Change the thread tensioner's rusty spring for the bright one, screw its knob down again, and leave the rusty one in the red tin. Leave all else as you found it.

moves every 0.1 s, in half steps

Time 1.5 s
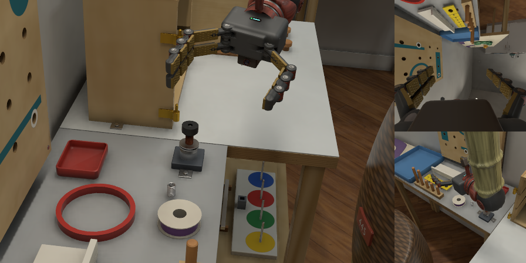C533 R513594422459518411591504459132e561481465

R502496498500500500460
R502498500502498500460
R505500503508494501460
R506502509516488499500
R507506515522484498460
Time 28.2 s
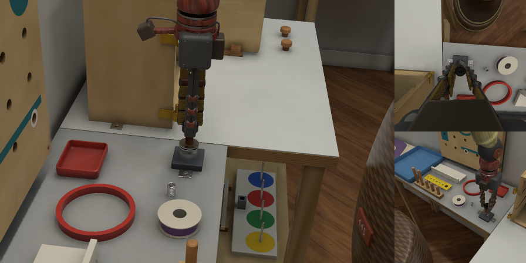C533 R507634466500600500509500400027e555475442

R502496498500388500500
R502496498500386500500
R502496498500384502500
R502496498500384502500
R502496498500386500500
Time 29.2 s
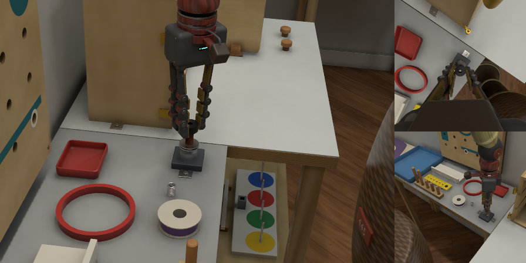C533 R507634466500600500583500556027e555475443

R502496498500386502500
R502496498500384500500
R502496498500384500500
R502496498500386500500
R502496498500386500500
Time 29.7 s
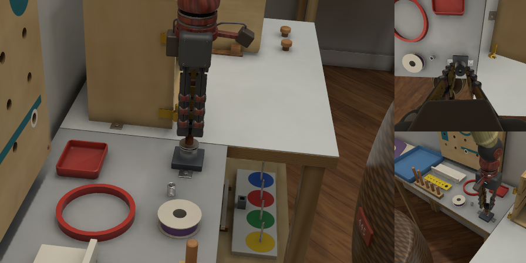C533 R507634466500600500503500600027e555475443

R502496498500384502500
R502496498500384502500
R502496498502386500500
R502496498502386500500
R502496498500384502500
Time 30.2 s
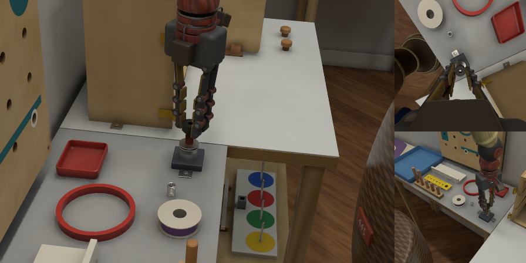C533 R507634466500600500410500544027e555475442

R502496498500384502500
R502496498500386500500
R502496498500386500500
R502496498500388502510
R502496498500402502500
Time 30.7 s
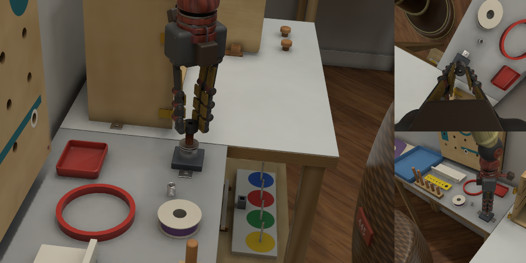C533 R507634466500600500416500445027e555475442

R502496498500424500500
R502496498500460500500
R502496498500494500500
R504498497500528502500
R502498498500558502500
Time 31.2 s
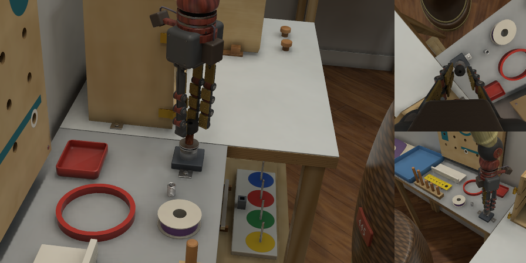C533 R506634466500600500434500425037e555475442

R502496500500586500500
R500496500500604500500
R502496500500612500500
R504496497500614500500
R502496498500614500500
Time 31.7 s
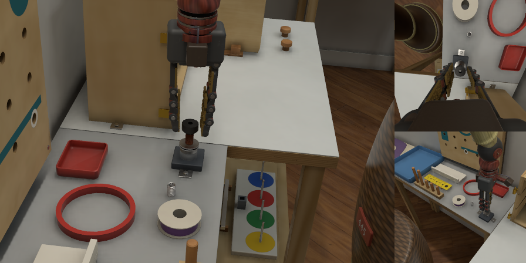C533 R507634466500600500400500507037e555475442

R502498498500614500500
R502498500500614500500
R502496500500614500500
R502496500500614500500
R502496498500614500500
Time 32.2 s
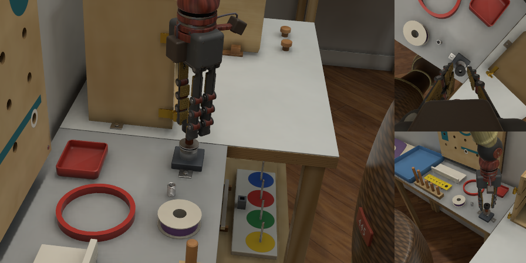C533 R507634466500600500455500589037e555475442

R502496498500614500500
R502496498500614500500
R502496500500614502500
R502498500500614502500
R504498497498616500500
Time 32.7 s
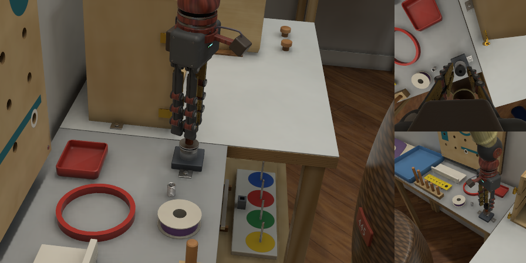C533 R507634466500600501554500584037e555475442

R502496498498616500500
R502496500500614500500
R502496500500614500500
R502496498500614500500
R502496498500614500500
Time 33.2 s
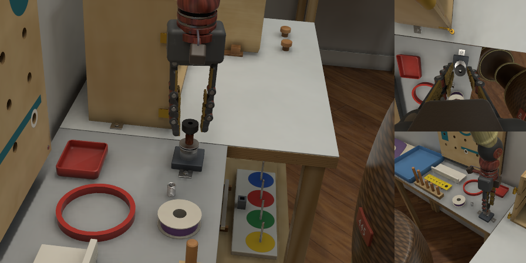C533 R507634466500600500600500496037e555475442

R502498498500614500500
R502498498500614500500
R502496498500614500500
R502496498500614502500
R504496499500614502500
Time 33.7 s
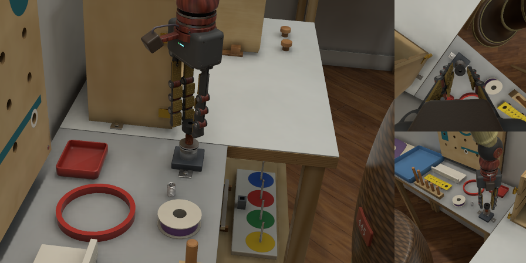C533 R506634466500600500547500412037e555475442

R504498499500610500485
R500496500500596500500
R500496498500574500500
R502496498500542500500
R504498497500516500500
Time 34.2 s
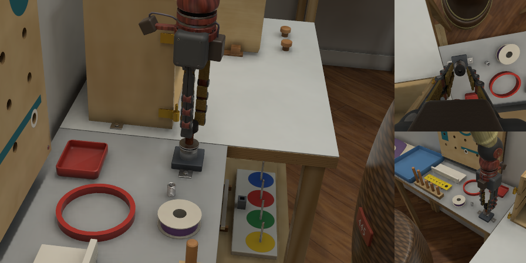C533 R506634466500600500476500403036e555475442

hold
hold
hold
R502496498500500500492
hold
hold
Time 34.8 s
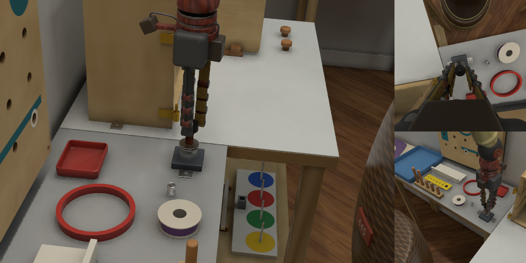C533 R506634466500600500473500404028e555475442

R502496498500472500500
R502496498500440500500
R502496498500414500504
R502496500500396500500
R502496500500388502500
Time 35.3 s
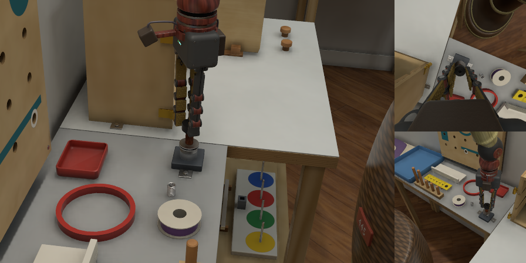C533 R507634466500600500540500408027e555475442

R502496500500386502500
R502496498502386500500
R502496498502384500500
R500496498500384500500
R500496498500386500500
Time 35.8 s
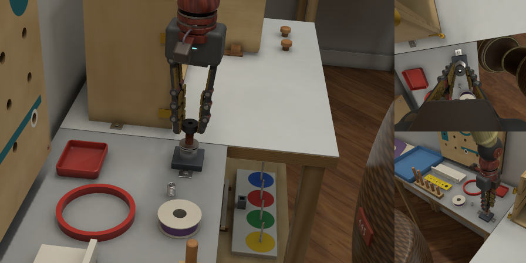C533 R507634466500600500599500488028e555475442

R500496498500386502500
R500496498500386500500
R500496498500386500500
R500496498500384500500
R500496498500384500500
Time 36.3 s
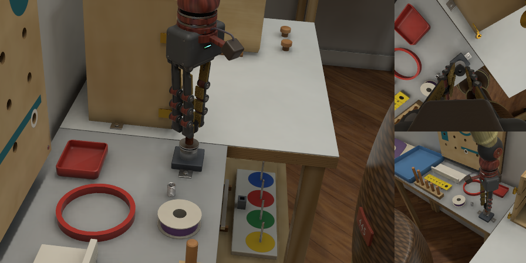C533 R507634466500600500569500573028e555475442

R499496496500386500500
R501496496500386500500
R501496496500386502500
R501496496500386500500
R501496496500384500500
